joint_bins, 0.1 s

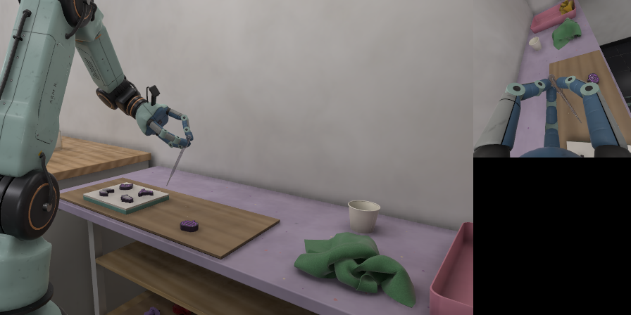R joints -39 5 114 -62 91 -80, 378 34 195, 28 -84 -46, -66 18 -73, 7, tips 0 -11 145, 14 9 147, -7 3 145. Torso joints 149. Camera -215 -677 357, 72 65 -22, 67 -74 1

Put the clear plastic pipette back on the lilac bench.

121 133 127 132 132 134 0 128 128 128 128 128 128 128 128 128 128
